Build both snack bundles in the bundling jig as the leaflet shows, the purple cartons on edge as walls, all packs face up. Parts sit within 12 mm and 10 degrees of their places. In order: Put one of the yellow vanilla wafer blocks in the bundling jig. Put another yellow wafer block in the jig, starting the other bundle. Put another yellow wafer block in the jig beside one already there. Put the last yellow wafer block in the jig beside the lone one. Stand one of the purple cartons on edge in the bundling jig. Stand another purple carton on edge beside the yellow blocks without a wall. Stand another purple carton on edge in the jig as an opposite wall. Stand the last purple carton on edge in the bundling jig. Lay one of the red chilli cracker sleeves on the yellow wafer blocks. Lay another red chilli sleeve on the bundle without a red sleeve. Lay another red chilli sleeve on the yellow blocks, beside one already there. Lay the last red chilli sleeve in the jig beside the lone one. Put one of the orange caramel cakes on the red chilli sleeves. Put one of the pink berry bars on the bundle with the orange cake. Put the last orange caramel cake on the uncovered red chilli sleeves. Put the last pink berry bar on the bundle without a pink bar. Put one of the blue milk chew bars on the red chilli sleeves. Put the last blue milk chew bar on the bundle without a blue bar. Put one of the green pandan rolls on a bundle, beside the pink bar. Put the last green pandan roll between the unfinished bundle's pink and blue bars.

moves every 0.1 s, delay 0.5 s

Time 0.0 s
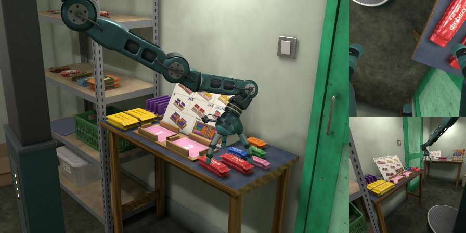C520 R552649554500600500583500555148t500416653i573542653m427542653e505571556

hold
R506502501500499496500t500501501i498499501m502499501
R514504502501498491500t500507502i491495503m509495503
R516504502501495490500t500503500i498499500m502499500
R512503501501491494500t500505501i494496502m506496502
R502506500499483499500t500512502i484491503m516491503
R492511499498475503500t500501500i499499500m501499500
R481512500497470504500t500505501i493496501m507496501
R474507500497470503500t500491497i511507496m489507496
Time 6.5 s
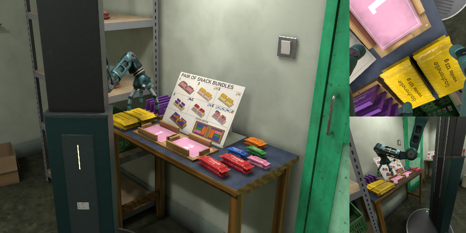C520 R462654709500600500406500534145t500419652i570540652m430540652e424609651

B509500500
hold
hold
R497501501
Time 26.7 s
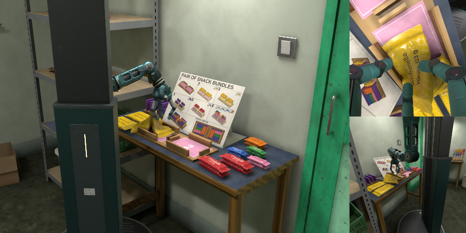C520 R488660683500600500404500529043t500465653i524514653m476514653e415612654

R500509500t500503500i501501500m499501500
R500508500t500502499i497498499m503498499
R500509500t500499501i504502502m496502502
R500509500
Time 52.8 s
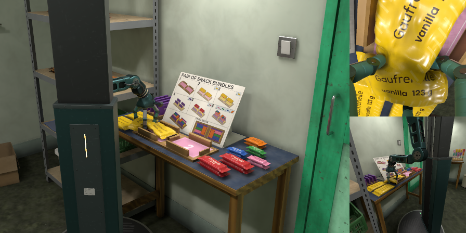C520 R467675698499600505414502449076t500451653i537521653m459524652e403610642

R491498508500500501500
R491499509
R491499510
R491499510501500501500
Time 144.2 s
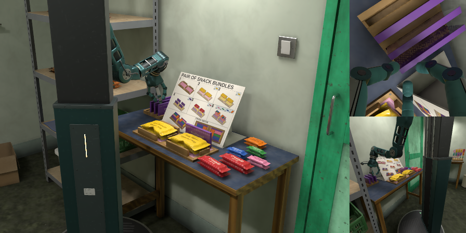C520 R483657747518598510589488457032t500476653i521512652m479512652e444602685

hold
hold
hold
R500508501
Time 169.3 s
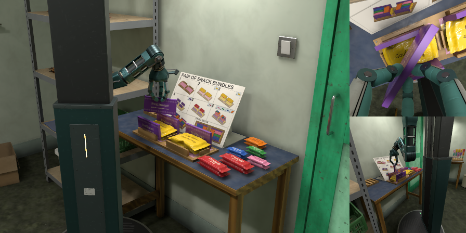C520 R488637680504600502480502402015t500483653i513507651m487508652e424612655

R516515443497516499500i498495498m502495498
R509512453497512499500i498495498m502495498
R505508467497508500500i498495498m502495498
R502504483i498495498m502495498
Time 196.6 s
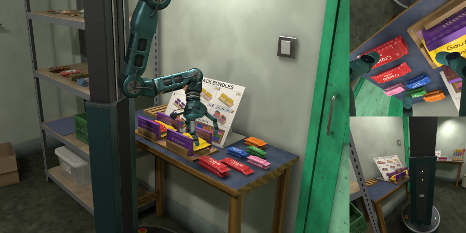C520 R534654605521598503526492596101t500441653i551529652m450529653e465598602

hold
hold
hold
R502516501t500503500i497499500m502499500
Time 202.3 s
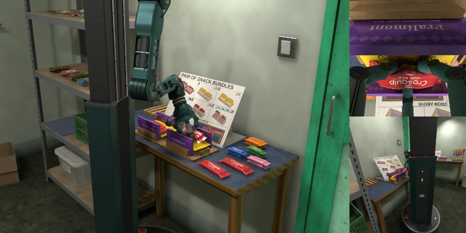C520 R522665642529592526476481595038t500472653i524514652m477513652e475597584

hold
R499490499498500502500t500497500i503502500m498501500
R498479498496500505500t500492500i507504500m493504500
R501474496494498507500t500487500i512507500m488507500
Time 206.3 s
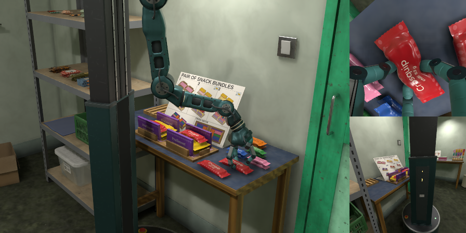C520 R571681598500600500407500536040t500473652i525515652m475514651e493600607

Ri498499500
Rt500501500
Rt500501500
Rm501500500
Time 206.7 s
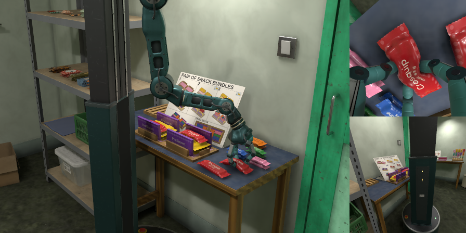C520 R571676598500600499407500536038t500474652i524514652m477514652e491601607

Ri499500500
hold
hold
R496492505501506499500
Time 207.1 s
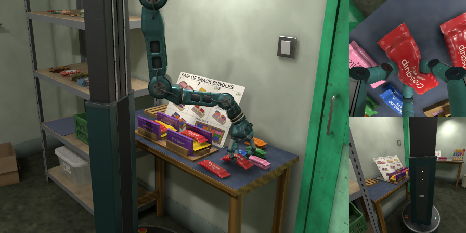C520 R571673598500600500407500536037t500474652i524514652m477513652e490601607

R492485511502513499500
R485479520505523498500
R479476526507530498500
R474476531509535498500m500500501
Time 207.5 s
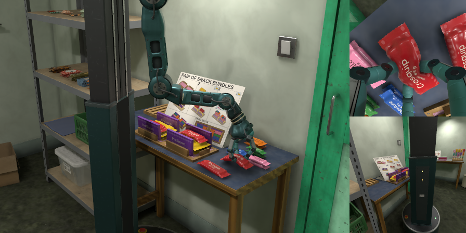C520 R571673598500600500407500536037t500474652i524514652m477514652e490601607

R473478532510536499500
R470481534511536500500
R468483535512536501500m501499499
R465487536514535502500
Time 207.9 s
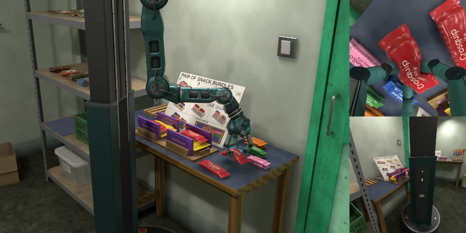C520 R567666604503600505418500557037t500474652i524514652m477513652e484601607

R463491536516535503500
R461495536517534503500
R459498536517533504500
R459500535517531505500
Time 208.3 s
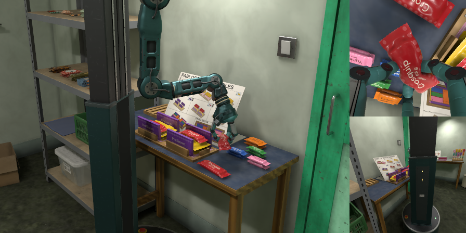C520 R557658616510598514450492586038t500474652i524514652m476514653e479601606

R461501534516529506500
R463502533515528507500
R464501533514528509500
R464499532512528511500
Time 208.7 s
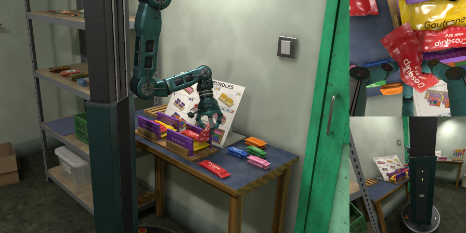C520 R540654633520594529503470595037t500474652i524514652m476514652e471599599

R466498532510527512500
R466497531508527513500
R467496531507529515500
R467495532506530515500
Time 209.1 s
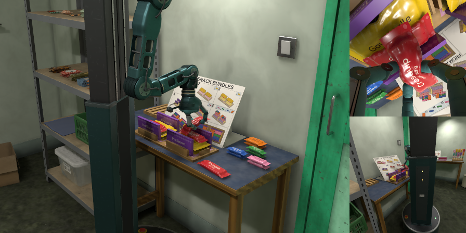C520 R525654647529588537543453577037t500474652i524514652m476514652e470598591

R466496532505531514500
R464497533505533514500
R463499532506534513500
R464503531507532511500
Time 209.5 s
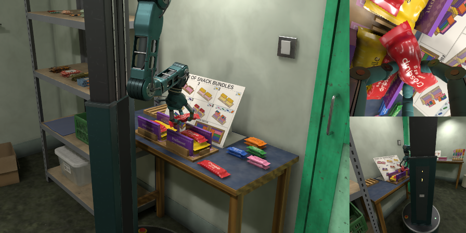C520 R511653659530588536576455547037t500474652i524514652m476514652e476598589

R468506527507528509500
R478512519506520506500
R489516511504511503500
R497520505
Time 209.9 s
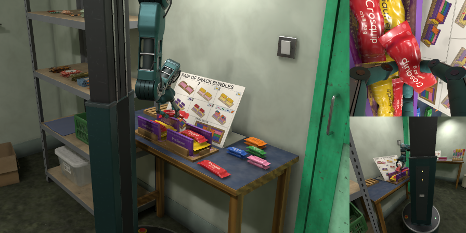C520 R499652670529591529594467510037t500474652i524514652m476514652e481599592

R501520503
R502520502
R501518502501500501500
R501511501
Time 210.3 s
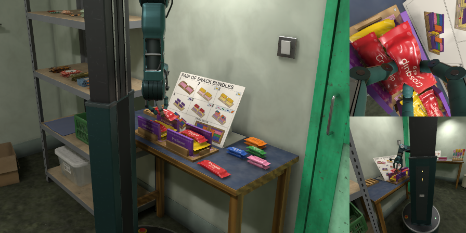C520 R486654680529593524593479470037t500475652i524514652m476514652e485600595

hold
hold
hold
hold
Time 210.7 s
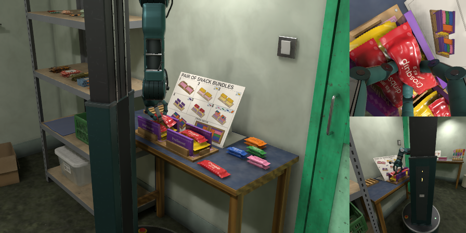C520 R486663681529593525592480467037t500475652i524514652m476514652e485600596

hold
R499499500502500497500t500499500i499500500m499500500
R500497500505500494500t500493500i504503500m495503500
R501495500506500493500t500485500i511506500m488507500
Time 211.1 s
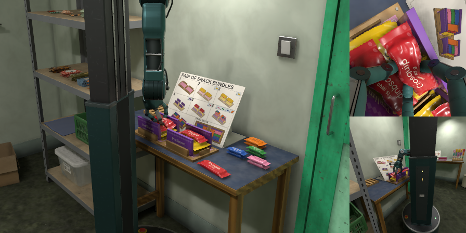C520 R486665682528593525592481466037t500475652i524514652m477513652e485600596

R502494501505500494500t500483500i513508500m486508500
Rm488507500
R500499501501500499500m494504500
R500500500
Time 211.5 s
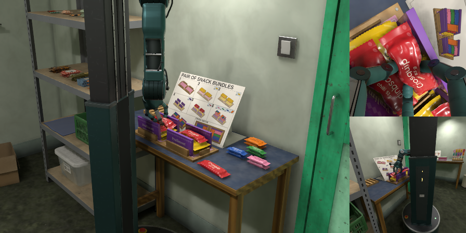C520 R486665682530591527592479466038t500474652i525514653m476514652e485600594

hold
hold
R499490499498500502500t500497500i502501500m498501500
R498479498496500505500t500492500i507504500m493504500
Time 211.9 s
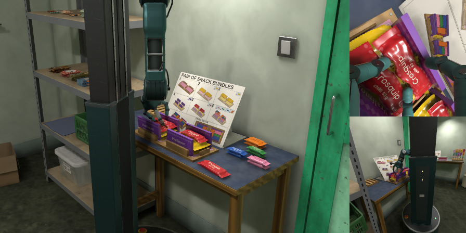C520 R487663682536587532590475465069t500457652i537521653m463522652e486599592

R500473496495501507500t500486500i512507500m488507500
R505476492494502508500t500488500i511506500m489506500
R515484482495507509500
R526493470496512509500m497502500
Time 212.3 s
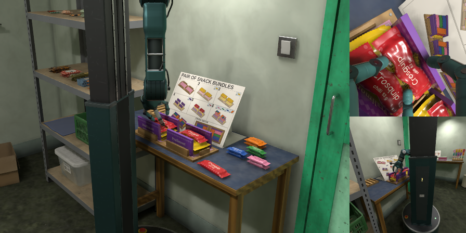C520 R486663682536588532590476465071t500456652i538522653m462522652e486599592

R535499457496516510500
R539501452495518510500
R540502450495519510500
R540502452495519508500
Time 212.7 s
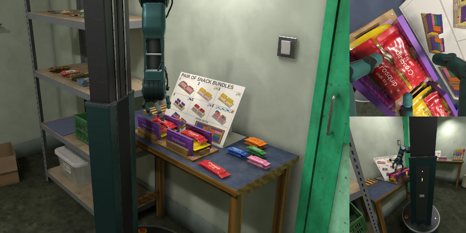C520 R487653679527593525592483464097t500442653i549528653m451528652e484599592

R540502451495520507500
R541502450494521506500
R541503448494521505500
R539505446494521503500
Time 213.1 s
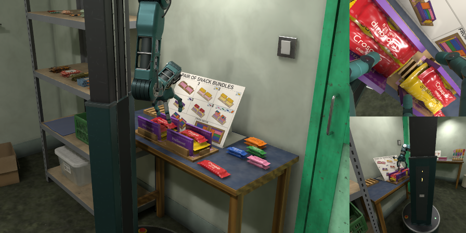C520 R502652662517598514583493445100t500441652i551529653m449529652e471597587

R536509444496522501500
R534513444497523500500
R532517444498522500500
R530521445499520501500
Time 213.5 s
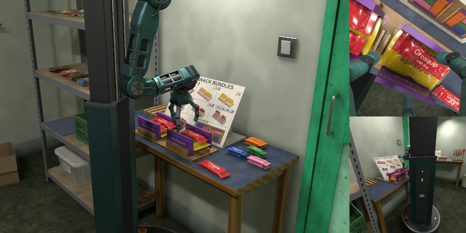C520 R518653641509600505565498424100t500441652i551529653m449529652e464598600

R529525447500517503500
R529527450500515504500
R523523460500511503500
R516517472500507502500
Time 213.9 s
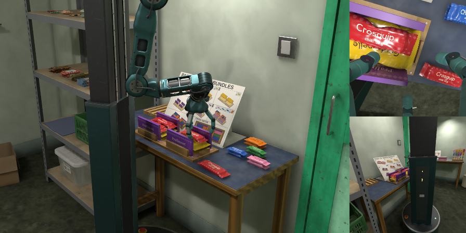C520 R532657618506600500538497407100t500441652i551529653m449529652e471600610

R508510485499504501500
hold
hold
hold
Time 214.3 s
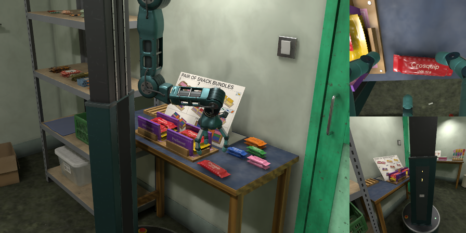C520 R544667598502600500515500401100t500441652i551529653m449529652e487601606

R501515500t500503500i498499500m502499500
R501529500500499500500t500509500i494496500m507496500
R500528500t500512500i490494500m511494500
R500517500t500510500i490494500m511494500
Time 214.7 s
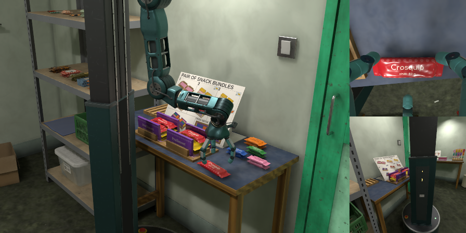C520 R547670592500600500510500401100t500441652i551529653m449529652e491601604

R500508500500500500500t500511500i490494500m510494500
Rt500511500i490494500m510494500
Rt500512500i489494500m510494500
Rt500512500i489494500m510494500
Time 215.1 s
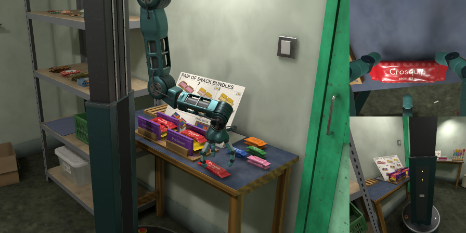C520 R547676592500600500511500401095t500445652i549528653m451528652e492600604

Rt500501500i498499500m501499500
Rt500504499i495497499m505497499
Rt500504499i495497499m505497499
hold
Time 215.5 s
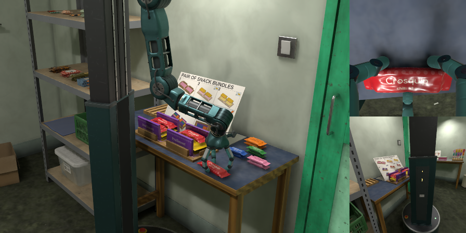C520 R547681592500600500511500401067t500459653i537521653m463521652e494600603

hold
R500499500t500503499i497498499m504498499
R500496500
R500492500
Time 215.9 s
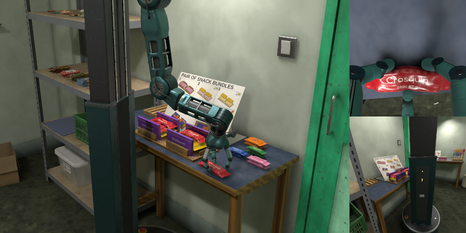C520 R547681592500600500511500401050t500467652i529517652m470517652e494600603

R500483500
R500477500
R500483500t500501500
R500493500
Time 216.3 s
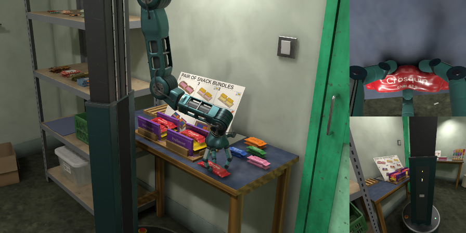C520 R547681592500600500511500401042t500471652i525515652m474515652e493600603

hold
Rt500501500i498499500m502499500
hold
Rm503499500
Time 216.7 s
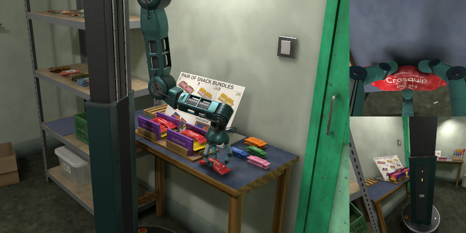C520 R547674592501600500511500401041t500472651i525514652m475515652e491600604

Rt500502500i498499499
R501494504500501501500
R501484511499501502500t500502500i498499499m503498499
R500473524498502503500t500502500i498499500
